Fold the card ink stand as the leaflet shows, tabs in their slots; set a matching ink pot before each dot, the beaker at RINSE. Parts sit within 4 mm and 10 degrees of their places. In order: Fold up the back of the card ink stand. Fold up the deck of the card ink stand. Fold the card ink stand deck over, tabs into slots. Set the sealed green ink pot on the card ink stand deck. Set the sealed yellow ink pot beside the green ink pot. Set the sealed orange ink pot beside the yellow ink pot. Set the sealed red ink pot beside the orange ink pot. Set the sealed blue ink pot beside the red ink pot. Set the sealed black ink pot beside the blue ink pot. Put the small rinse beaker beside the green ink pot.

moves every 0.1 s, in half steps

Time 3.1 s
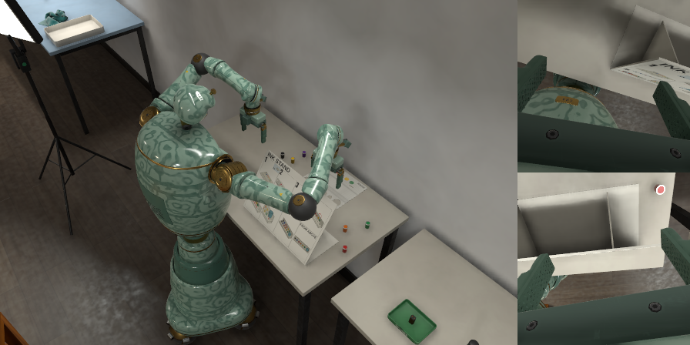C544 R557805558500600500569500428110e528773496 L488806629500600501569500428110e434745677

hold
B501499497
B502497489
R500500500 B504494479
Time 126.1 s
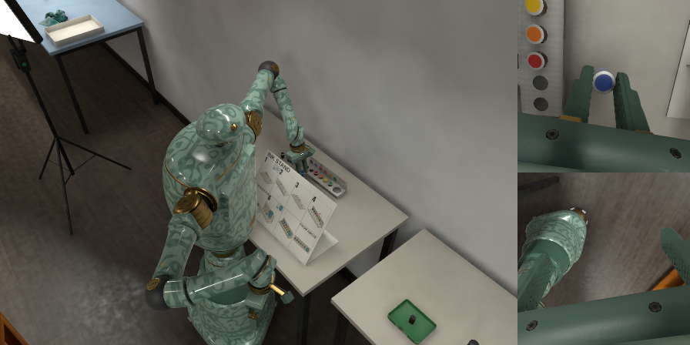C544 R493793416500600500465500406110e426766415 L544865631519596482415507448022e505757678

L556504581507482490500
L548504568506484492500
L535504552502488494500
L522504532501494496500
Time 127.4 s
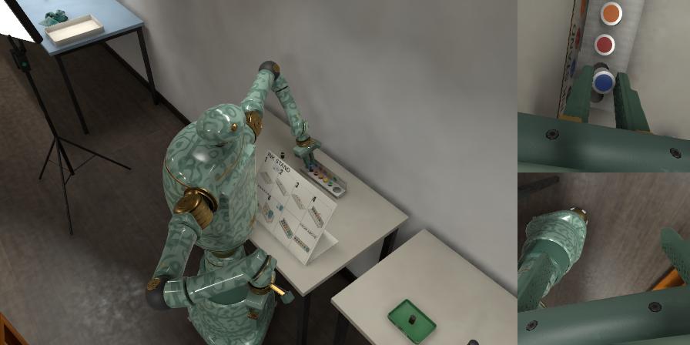C544 R493793416500600500465500406110e426766415 L553871647526596488421514440022e506758678

L500526507
L503520502
L504516498
L504516501
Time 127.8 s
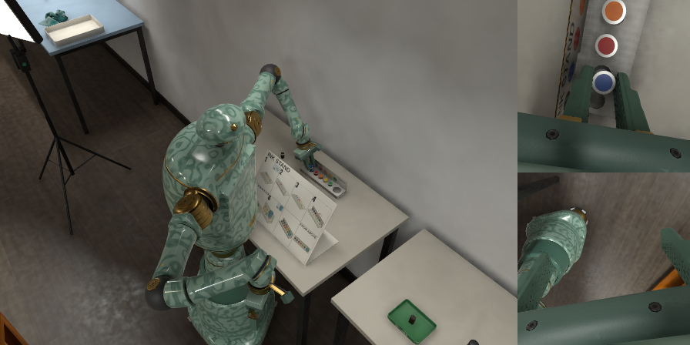C544 R493793416500600500465500406110e426766415 L554874646527596488421514440022e507761678

L502524504
L502522504
L501512503500500500510
L498504499500500500507
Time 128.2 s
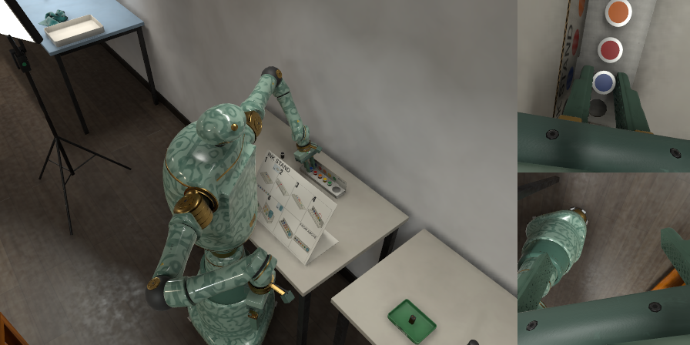C544 R493793416500600500465500406110e426766415 L554878647526596488421514440022e508765678

hold
L500502500
hold
hold
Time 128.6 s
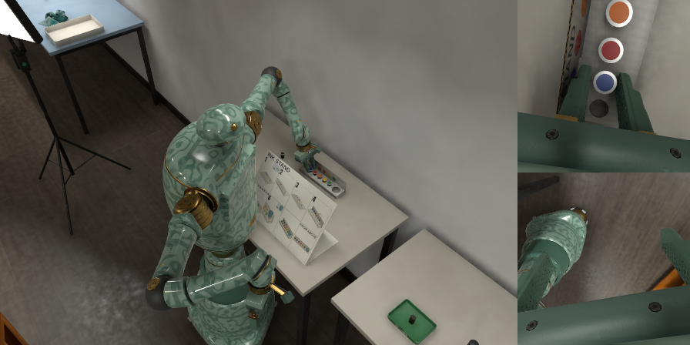C544 R493793416500600500465500406110e426766415 L554878647526596488421514440029e508765678

hold
hold
L498498499
L488480497
L478458497501500503500
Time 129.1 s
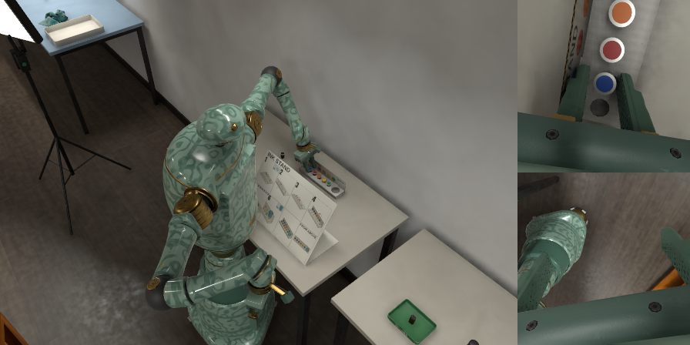C544 R494793416500600500465500406110e426766415 L553876647526596488421514440029e508763678

L465446513503498509500
L453450534507498514500e481434492
L442470555508498517500
L433490571508498517515
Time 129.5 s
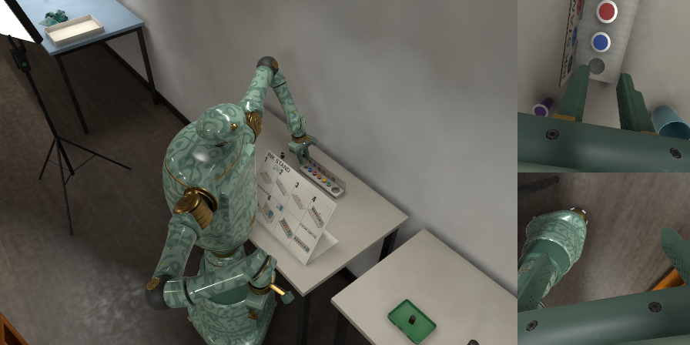C544 R493793416500600500465500406110e426765415 L544867653518598492421510440029e504750677

L430502579508500517500
L430506579508500517500
L434514574506498516500
L442520565507498514500
